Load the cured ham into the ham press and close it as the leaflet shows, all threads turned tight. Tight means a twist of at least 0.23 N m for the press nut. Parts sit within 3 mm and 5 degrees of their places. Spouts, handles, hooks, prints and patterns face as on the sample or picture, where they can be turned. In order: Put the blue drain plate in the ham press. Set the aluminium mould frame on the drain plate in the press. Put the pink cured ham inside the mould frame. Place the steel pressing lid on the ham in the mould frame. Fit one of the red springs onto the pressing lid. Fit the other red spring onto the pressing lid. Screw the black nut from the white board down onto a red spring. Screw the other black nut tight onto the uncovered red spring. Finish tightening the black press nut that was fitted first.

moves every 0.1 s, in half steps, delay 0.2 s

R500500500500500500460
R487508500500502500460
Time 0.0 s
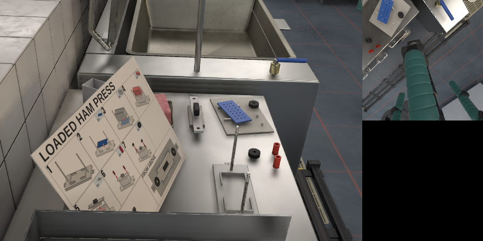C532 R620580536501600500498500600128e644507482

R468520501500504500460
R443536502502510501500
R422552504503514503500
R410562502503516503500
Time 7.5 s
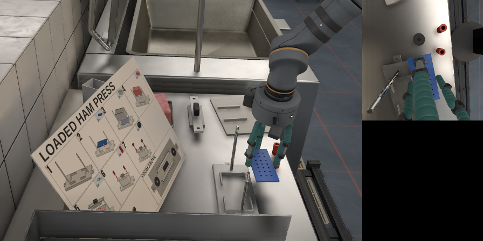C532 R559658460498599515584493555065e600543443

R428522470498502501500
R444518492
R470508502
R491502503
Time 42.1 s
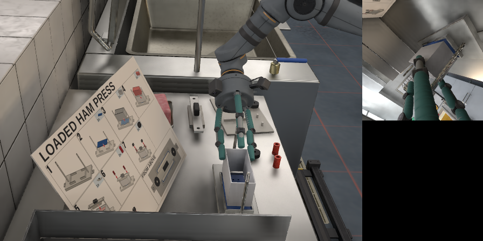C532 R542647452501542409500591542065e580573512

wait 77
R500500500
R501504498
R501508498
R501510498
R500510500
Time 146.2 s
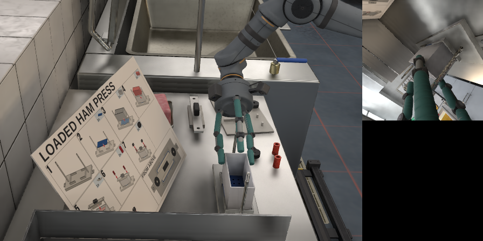C532 R542650451502542409500591542070e579575512

hold
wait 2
R501484517501500502500
R499466537505502506500
R496448563510504509500
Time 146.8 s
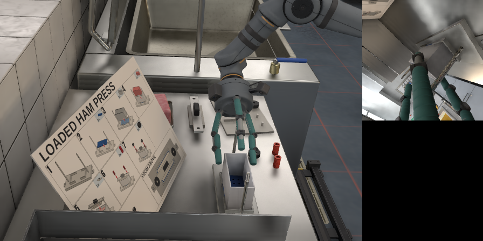C532 R542650451502542409500591542082e579575512

R493438579511504514500
R483440591514506517500
R474450594516510517500
R461460595516514517500
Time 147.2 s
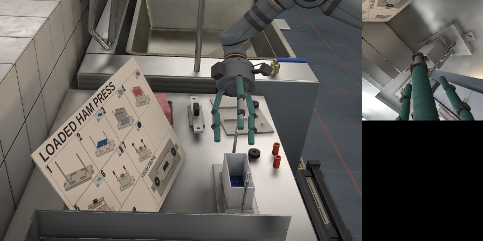C532 R542640464496547412495588547082e586565519

R449466593517518520500
R436472589516522522500
R425476584516524524500
R415482575514526523500
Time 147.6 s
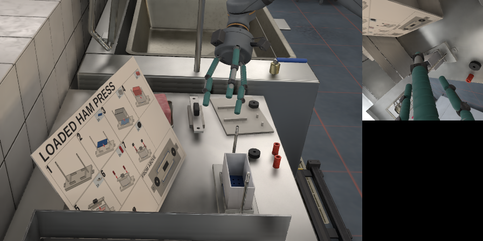C532 R534631485480556420489580559082e594557526

R407488566514528523500
R404496557514530523500
R402504550513532521500
R401514543513532519500
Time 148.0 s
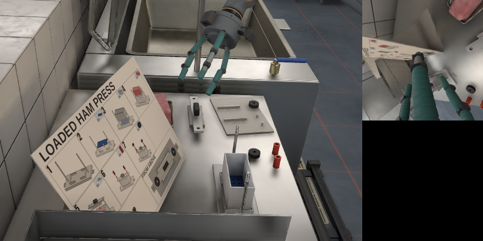C532 R516627501456559432488571570082e596556530

R404520542514534517500e481522486
R415528539517536513500e483518480
R426532536518536510500
R442534535521536506500
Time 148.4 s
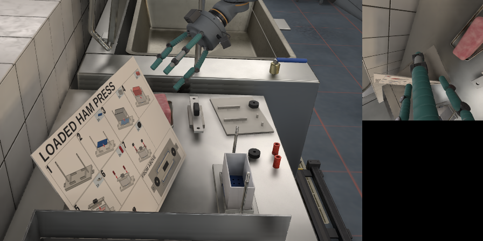C532 R495629512435558451496562578082e592560528

R455536532523534501500
R474534532524532497500
R488526534525532495500
R500516534527530494500
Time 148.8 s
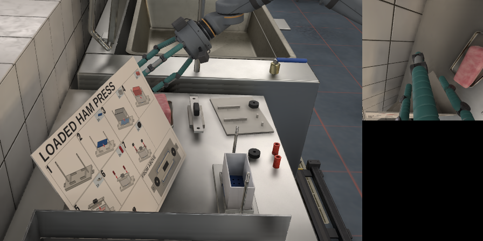C532 R482636520423560477514550586082e588563522

R509510532528528492500
R514502531528528492500
R514492531528528492500
R514488529528528490500
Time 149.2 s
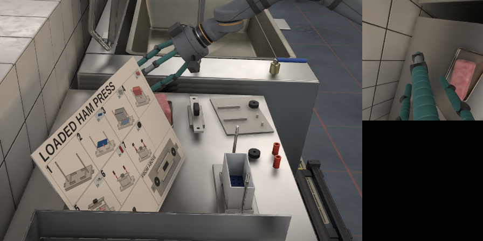C532 R481639529424565506534532588082e586561514

R511486526526530489500
R509492519523532486500
R506500516520532483500
R511522503513530477500
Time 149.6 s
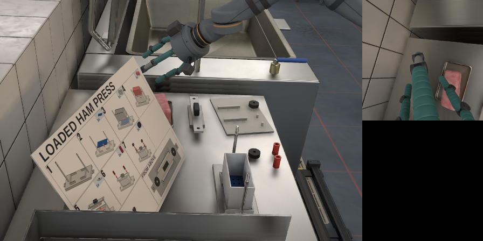C532 R483636536432565534554513584082e583557503

R519540491506528473500
R530554476498522470500
R539558468493514469500
R538548470490508472500
